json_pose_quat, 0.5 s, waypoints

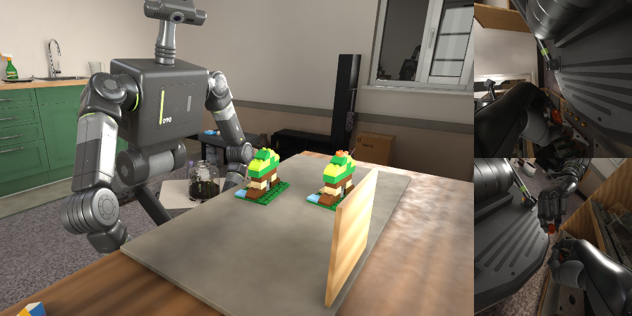R 247 -120 332, -3 9 -100, 6 99 9, 0, tips 33 78 94, 29 109 121, 5 41 64, -10 37 59, -22 38 55. L 210 9 335, 57 -39 -72, 57 82 1, 15, tips 15 -26 124, 15 -68 125, 6 -45 63, -10 -43 56, -22 -42 51. Base. Camera 880 -691 1117, -57 76 -31, 80 60 1
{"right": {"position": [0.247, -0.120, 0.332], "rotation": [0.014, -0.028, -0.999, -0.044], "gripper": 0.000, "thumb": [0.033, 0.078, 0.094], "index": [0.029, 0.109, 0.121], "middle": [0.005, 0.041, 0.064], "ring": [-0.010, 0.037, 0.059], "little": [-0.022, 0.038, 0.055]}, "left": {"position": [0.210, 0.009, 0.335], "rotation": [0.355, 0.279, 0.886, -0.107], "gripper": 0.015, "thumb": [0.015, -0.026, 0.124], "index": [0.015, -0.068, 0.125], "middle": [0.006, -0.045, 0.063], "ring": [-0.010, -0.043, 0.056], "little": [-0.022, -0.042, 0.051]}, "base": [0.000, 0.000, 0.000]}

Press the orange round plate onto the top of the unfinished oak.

{"right": {"position": [0.241, -0.120, 0.362], "rotation": [0.021, -0.024, -0.999, -0.044], "thumb": [0.033, 0.078, 0.095]}, "left": {"position": [0.204, 0.010, 0.365], "rotation": [0.349, 0.279, 0.888, -0.108], "gripper": 0.000, "thumb": [0.016, -0.036, 0.122], "index": [0.016, -0.058, 0.123], "middle": [0.007, -0.045, 0.063], "ring": [-0.010, -0.043, 0.055], "little": [-0.021, -0.041, 0.051]}}
